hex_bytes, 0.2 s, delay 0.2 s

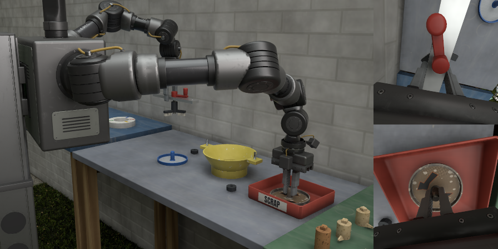R 305 476 1115, 0 100 0, 70 0 -72, 14. L -69 311 1722, 0 100 0, -72 0 -70, 35. Base. Camera 508, 0 24 97, 100 0 0

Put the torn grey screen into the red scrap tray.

800800800800800800AFD800800800800800800C25800800800
